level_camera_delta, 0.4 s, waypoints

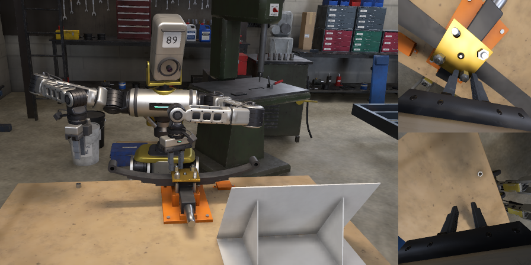R -416 538 1265, 0 100 0, 13 0 99, 30. L -67 583 1280, 0 100 0, -85 0 -53, 29. Base. Camera 720, 1 33 94, 100 -3 0

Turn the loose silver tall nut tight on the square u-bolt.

R500500500 L500499500500390500500 B500500500
